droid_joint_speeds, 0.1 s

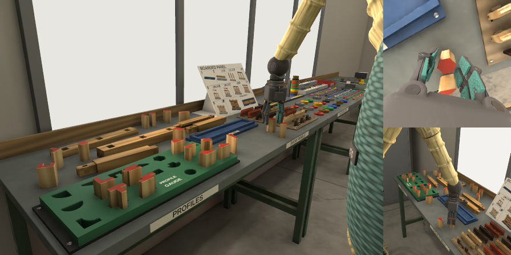R joints 166 32 -45 123 -26 -26 -147, 405 -650 51, 0 0 -100, -88 -48 -1, 50. Torso joints 549. Base. Camera 300 518 354, 37 -88 -29, -92 -39 1

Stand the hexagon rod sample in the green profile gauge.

[-0.03, 0.01, 0.02, 0.01, 0.00, 0.03, 0.02, 0.55, 0.000, 0.000, 0.000, 0.00]
